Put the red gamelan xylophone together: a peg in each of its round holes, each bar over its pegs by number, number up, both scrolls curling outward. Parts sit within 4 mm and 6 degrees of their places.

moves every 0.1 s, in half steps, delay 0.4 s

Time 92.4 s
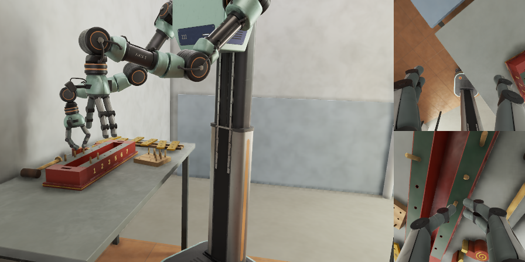C511 R368584584517598499403517483013t500485645i512515647m488515647e425503618 L430538459500600500436500577126t500575645i512426647m488426647e494493504

R509536511
hold
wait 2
R510536509
R510538509
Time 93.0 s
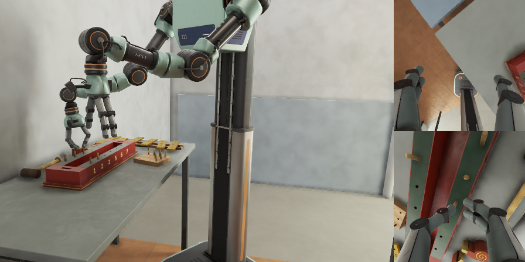C511 R368584584517598499403517483012t500485644i512515647m488515647e425503618 L430538459500600500436500577126t500575645i512426647m488426647e494493504

hold
hold
R509540511t500494504
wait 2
R511542512t500494505
R511544512
hold
Rt500493505
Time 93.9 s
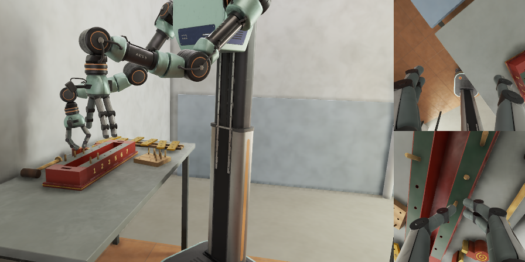C511 R368584584517598499403517483012t500486644i512515647m488515647e425503618 L430538459500600500436500577126t500575645i512426647m488426647e494493504

hold
Rt500492505
R509542511
R507526506t500491506
R503510503
R499498502
R501486502
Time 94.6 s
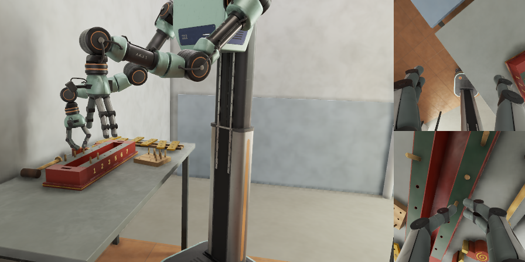C511 R368584584517598499403517483011t500486644i512515647m488515647e425503618 L431538459500600500436500577126t500575645i512426647m488426647e494493504

R508470502t500495501
R518460503499498504500t500499499
R548466512498496506500t500504497
R582480520496496507500t500505497
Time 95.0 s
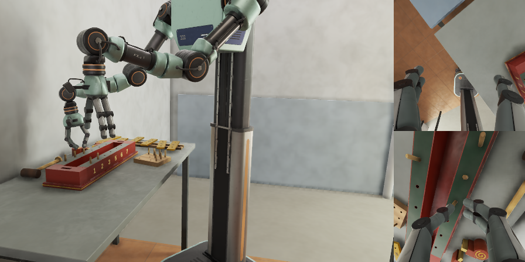C511 R367583584518598499403517483018t500480649i512515647m488515647e426504620 L429538459500600500436500577126t500575645i512426647m488426647e494493504

R605492525495496509500t500504498
R611498527498494508500
R611500527498494508500
R612498525498494508500
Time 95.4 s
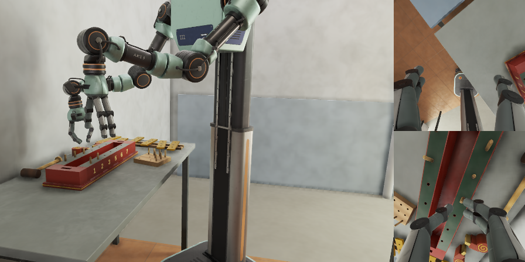C511 R376576586514599498403513481016t500482647i512515647m488515647e435508630 L429538459500600500436500577126t500575645i512426647m488426647e494493504

R612500525498494508500
R613500525496494507500
R612500525496494507500
R612500525498494508500
